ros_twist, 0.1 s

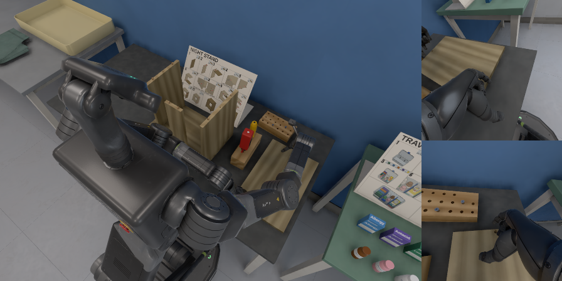R 648 -268 51, -3 39 -92, 88 -42 -21, 54, tips 16 0 124, 15 94 125, 6 43 75, -10 40 67, -22 39 59. L 225 -229 51, -35 -10 -93, -73 65 21, 55, tips 15 1 124, 15 -95 125, 6 -43 74, -10 -40 66, -21 -39 60. Base. Camera -104 -329 1050, 46 33 -83, 59 -80 0

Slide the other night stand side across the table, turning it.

right_twist: {linear: {x: 0.002, y: 0.001, z: -0.032}, angular: {x: 0.00, y: 0.00, z: 0.00}}
right_gripper: {position: 0.054}
right_thumb: {thumb_x: 0.000, thumb_y: 0.000, thumb_z: 0.000}
right_index: {index_x: 0.000, index_y: 0.000, index_z: 0.000}
right_middle: {middle_x: 0.000, middle_y: 0.000, middle_z: 0.000}
right_ring: {ring_x: 0.000, ring_y: 0.000, ring_z: 0.000}
right_little: {little_x: 0.000, little_y: 0.000, little_z: 0.000}
left_twist: {linear: {x: 0.006, y: 0.003, z: -0.035}, angular: {x: 0.00, y: 0.00, z: 0.00}}
left_gripper: {position: 0.055}
left_thumb: {thumb_x: 0.000, thumb_y: 0.000, thumb_z: 0.000}
left_index: {index_x: 0.000, index_y: 0.000, index_z: 0.000}
left_middle: {middle_x: 0.000, middle_y: 0.000, middle_z: 0.000}
left_ring: {ring_x: 0.000, ring_y: 0.000, ring_z: 0.000}
left_little: {little_x: 0.000, little_y: 0.000, little_z: 0.000}
cmd_vel: {linear: {x: 0.000, y: 0.000}, angular: {z: 0.00}}
